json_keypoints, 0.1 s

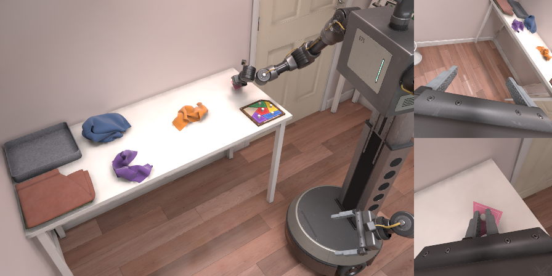R 414 -668 59, 3 -71 -70, -100 -5 0, 12. L 467 488 228, 67 -42 -61, -36 -90 23, 110. Base. Camera 1006 984 1255, -17 -71 -68, -97 26 -3
{"right": {"points": [409.6, -582.7, 143.9, 429.8, -667.1, 59.5, 397.3, -668.7, 59.5]}, "left": {"points": [386.7, 538.4, 302.1, 443.3, 428.9, 243.5, 490.0, 546.5, 213.3]}, "base": [0.0, 0.0, 0.000]}

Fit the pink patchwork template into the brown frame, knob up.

{"right": {"points": [393.5, -573.7, 146.4, 422.8, -654.4, 61.9, 403.0, -659.0, 61.9]}, "left": {"points": [386.7, 538.4, 302.1, 443.3, 429.0, 243.4, 489.9, 546.6, 213.2]}, "base": [-0.1, 0.0, 0.000]}
